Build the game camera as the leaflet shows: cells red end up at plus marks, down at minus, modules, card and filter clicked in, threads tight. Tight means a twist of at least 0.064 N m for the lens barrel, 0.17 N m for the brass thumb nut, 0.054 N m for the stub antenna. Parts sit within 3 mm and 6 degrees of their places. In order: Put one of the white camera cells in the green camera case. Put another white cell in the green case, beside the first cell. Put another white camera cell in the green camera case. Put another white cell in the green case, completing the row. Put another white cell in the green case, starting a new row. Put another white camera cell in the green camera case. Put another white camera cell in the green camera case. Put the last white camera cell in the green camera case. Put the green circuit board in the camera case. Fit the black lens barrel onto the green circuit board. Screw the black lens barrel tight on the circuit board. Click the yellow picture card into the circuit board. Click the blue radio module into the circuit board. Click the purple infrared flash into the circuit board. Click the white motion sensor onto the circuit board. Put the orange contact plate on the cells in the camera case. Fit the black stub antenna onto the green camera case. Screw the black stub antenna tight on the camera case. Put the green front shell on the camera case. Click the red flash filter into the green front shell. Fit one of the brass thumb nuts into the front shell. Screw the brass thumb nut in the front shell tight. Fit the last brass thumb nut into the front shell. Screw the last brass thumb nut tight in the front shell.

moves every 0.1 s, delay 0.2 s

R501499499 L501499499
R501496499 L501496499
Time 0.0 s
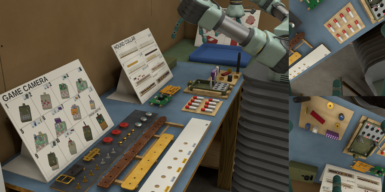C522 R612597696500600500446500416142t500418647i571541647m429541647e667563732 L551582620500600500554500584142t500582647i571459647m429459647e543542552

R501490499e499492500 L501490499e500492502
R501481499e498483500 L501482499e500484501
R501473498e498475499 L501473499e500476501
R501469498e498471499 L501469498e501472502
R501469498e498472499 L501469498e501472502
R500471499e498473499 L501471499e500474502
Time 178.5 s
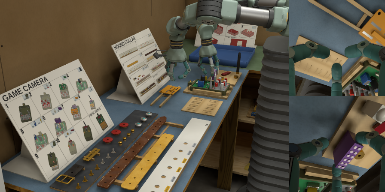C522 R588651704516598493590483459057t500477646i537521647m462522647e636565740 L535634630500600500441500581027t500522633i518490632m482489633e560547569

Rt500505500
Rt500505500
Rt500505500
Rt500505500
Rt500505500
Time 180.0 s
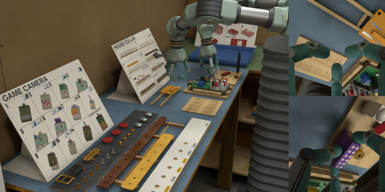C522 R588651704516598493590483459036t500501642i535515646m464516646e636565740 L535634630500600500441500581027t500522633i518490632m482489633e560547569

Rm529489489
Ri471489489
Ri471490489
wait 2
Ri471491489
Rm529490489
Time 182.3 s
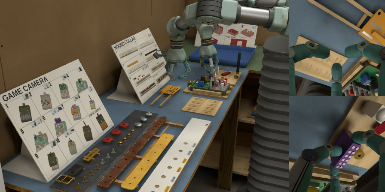C522 R588651704516598493590483459035t500501642i534515646m465515646e636565740 L535634630500600500441500581027t500522633i518490632m482489633e560547569

R501497499
R500489498
R497478494
R487468481499500499500
R477463466499500498500
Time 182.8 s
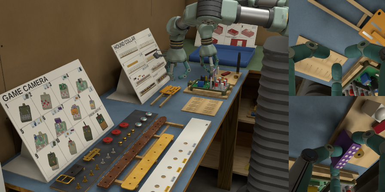C522 R588649704516598493590483459036t500502642i534515646m465516646e636564740 L535634630500600500441500581027t500522633i518490632m482489633e560547569

R467461453499500496500
R462462447499500496500i470492489
R462467447499500496500
R466475451499500497500
R472488459499500497500m531491489
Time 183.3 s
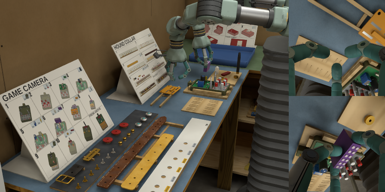C522 R575634688520598491589478459035t500501642i534515646m465515646e624557729 L535634630500600500441500581027t500522633i518490632m482489633e560547569

R478502467
R484518476499500499500
R489529484499500499500
R495532492499500499500
R499529497
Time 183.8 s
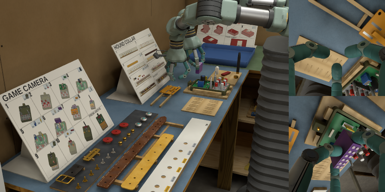C522 R564631672524597490588474459036t500502642i534515646m465516646e612557710 L535634629500600500442500581027t500522633i518490632m482489633e560547569

R501518499
hold
Rm531492489
hold
hold
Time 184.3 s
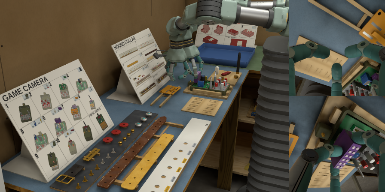C522 R562642670525596489587473460036t500502641i534515646m465516646e609565705 L535634629500600500442500581027t500522633i518490632m482489633e560547569

Ri469492489
hold
R502499501
R503499502
hold
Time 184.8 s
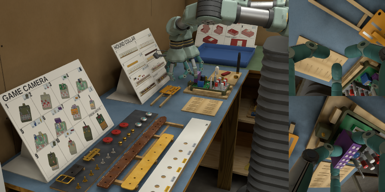C522 R562642670525596490588473460036t500502642i534515646m465516646e609565705 L534634629500600500441500581027t500522633i518490632m482489633e560547569

Rt500509494
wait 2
R502499500
R501501500
R501503500
R501502500m532491488
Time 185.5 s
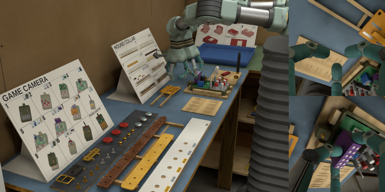C522 R562643670525596490588473460036t500502642i534515646m465516646e610565705 L534634629500600500441500581027t500522633i518490632m482489633e560547569

R501501500
R501502500
R502504500t500508494
R502505500
R503505500
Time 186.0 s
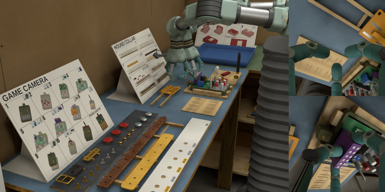C522 R562644670525596490587473460036t500502642i534516646m465516646e609566705 L534634629500600500441500581027t500522633i518490632m482489633e560547569

R503507500i469492489m531491489
R503509500t500507495
R503511500
R503513500
R504515500t500509494i472488490m528487490
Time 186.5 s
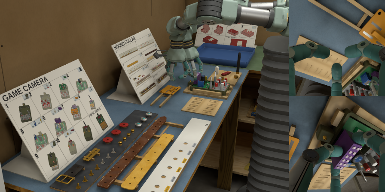C522 R562645670525596489587473460036t500502641i534516646m465516646e609567704 L535634629500600500441500581027t500522633i518490632m482489633e560547569

R501499500500500500500i472487490
R503497500m528488490
R501490500500500501500
Rt500508494i471489489
hold
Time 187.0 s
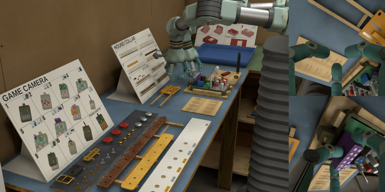C522 R561645670525596489587472460037t500504640i535514645m465515645e609567704 L534635630500600500441500581027t500522633i518490632m482489633e560547570

hold
Rm528490490
R503497500
R503496500
R503494500
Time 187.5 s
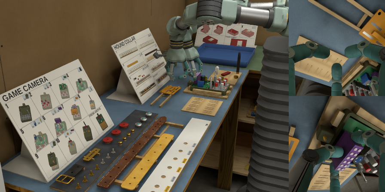C522 R562645670525596489588473460037t500504640i535514645m465515645e609567704 L535634629500600500441500581027t500522633i518490632m482489633e560547569

R503494500
R502496501499499495500
R501500501496499489500
R500503500494499485500
R500502499495499488500i471490489
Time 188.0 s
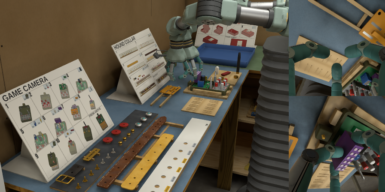C522 R562644670528595489587470460037t500504640i535514645m465515645e609566704 L535634629500600500442500581027t500522633i518490632m482489633e560547569

hold
R503500499
R504502500
R504504501
R504504501
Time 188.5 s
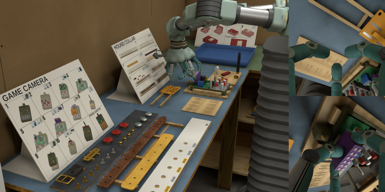C522 R562645670540590484582457463036t500503640i535514645m465515645e605571692 L534635629500600500441500581027t500522633i518490632m482489633e560547569

R503505500
R503505500
R504507500
R504508500
R504510500
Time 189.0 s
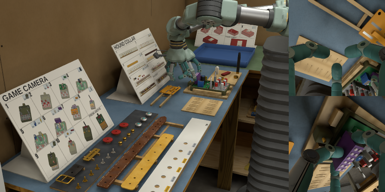C522 R561646670540590484582457463037t500504640i535515645m465516645e605572691 L535634629500600500441500581027t500522633i518490632m482489633e560547569

R504512500
hold
hold
Rt500501500m530492490
Rt500507499i485494495m526491490
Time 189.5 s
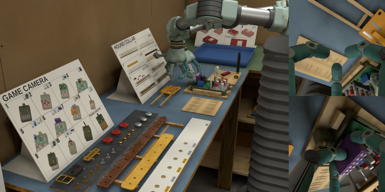C522 R562649670540590484582457463032t500510635i528510643m469511644e605574689 L535634629500600500441500581027t500522633i518490632m482489633e560547570

R506500502i491496498
hold
Rt500506497m520492491
R507501502500501500500t500497502i497499498m514497494
R503500501501501501500t500476508i512507504m492510504
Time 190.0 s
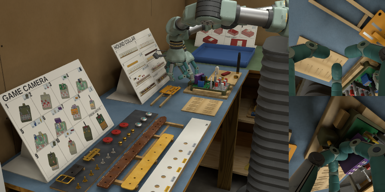C522 R560649669540590484583457463016t500512638i512506640m477505643e605575689 L534635629500600500441500581027t500522633i518490632m482489633e560546569

R498497500501503502500t500450511i526515506m474518508
R496496499502503503500t500446509i527517506m473519508
R495496500502504504500t500449506m481513504
R496497502503505505500t500454504m490508501
R499494502502506504500t500472499m497503500
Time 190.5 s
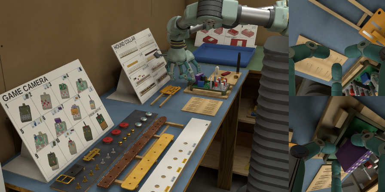C522 R560648670538591484582459460038t500489640i531517646m469516646e605574688 L535634629499600500442499581027t500522633i518490632m482489633e560547569

R500485502502506505500t500497499i501501500
R504482502502505505500t500507501
R506482501503505505500t500508502
R507483501503506505500
R508485501502506505500
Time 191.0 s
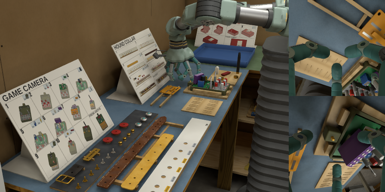C522 R558644670529594485581467452078t500451646i540523647m460523647e606569696 L534634630500600500442500581027t500522633i518490632m482489633e560547569

R508488502502505504500
R508491503502504503500
R509493502501504503500
R509494502501504503500
R509495502501504503500
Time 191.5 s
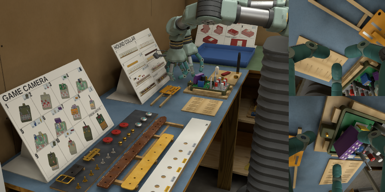C522 R560640671522597487579474444076t500453646i540523647m460523647e610563706 L534634629500600500441500581027t500522633i518490632m482489633e560547569

R509495502502503503500
R509496502502503503500
R508497502502503503500
R507499502501504503500
R507499502501503503500
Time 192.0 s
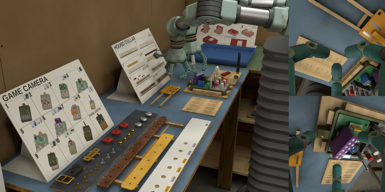C522 R563638672517598488577479440076t500453646i540523647m460523647e613561712 L535634629500600500442500581027t500522633i518490632m482489633e560547569

hold
hold
hold
R500500498502506504500
R499502497504511508500
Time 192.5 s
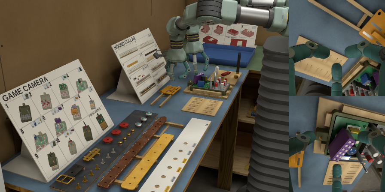C522 R565638672513598489576483437076t500453646i540523647m460523647e615560716 L535634629500600500441500581027t500522633i518490632m482489633e560547569

R499504497504510508500
R500505498
R501507499
R502509500
R501508500
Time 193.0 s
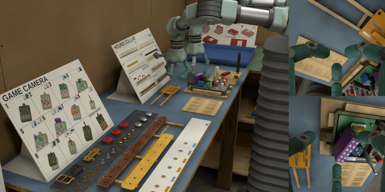C522 R564639672505600492570491429076t500453646i540523647m460523647e616561717 L535634629500600500441500581027t500522633i518490632m482489633e560547569

R501505500
R501502500
hold
hold
Rt500504500i496498500m504498500
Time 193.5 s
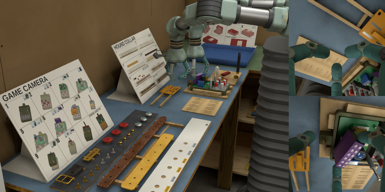C522 R564643672505600492570491429076t500453646i540523647m460523647e615563717 L535634629500600500441500581027t500522633i518490632m482489633e560547569

Rt500505500m504497500
Rt500505500i496497500m504497500
Rt500505500i496497500m504497500
Rt500505500i499499500m501500500
Rt500505500m500501500
Rt500505500i500501500
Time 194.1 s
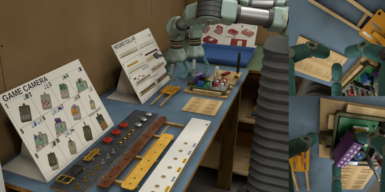C522 R564643672505600492570491429068t500459646i537521647m463520647e615563717 L535634629500600500441500581027t500522633i518490632m482489633e560547569

Rt500505500
Rt500505500
Rt500505500
Rt500505500
Rt500505500
